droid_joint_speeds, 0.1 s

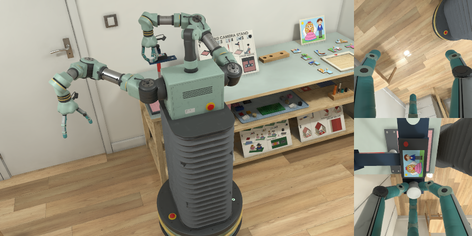R joints 118 -7 -94 68 -100 115 66, 461 120 321, 0 0 -100, -87 49 0, 22, tips 0 -18 145, 18 11 145, -16 9 146. L joints 102 42 65 113 29 127 66, 48 608 252, 0 0 -100, 0 -100 0, 142, tips 0 82 147, 71 -41 147, -71 -41 147. Torso joints 255. Base. Camera -1361 399 1216, 79 -17 -59, -27 -96 -7

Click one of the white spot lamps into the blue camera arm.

[0.08, -0.02, 0.00, -0.09, 0.03, 0.08, -0.10, 0.95, 0.000, 0.000, 0.000, 0.000, 0.000, 0.000, 0.000, 0.000, 0.000, 0.01, 0.01, 0.00, 0.00, 0.00, 0.00, -0.01, 0.00, 0.000, 0.000, 0.000, 0.000, 0.000, 0.000, 0.000, 0.000, 0.000, 0.000, 0.000, 0.000, 0.00]
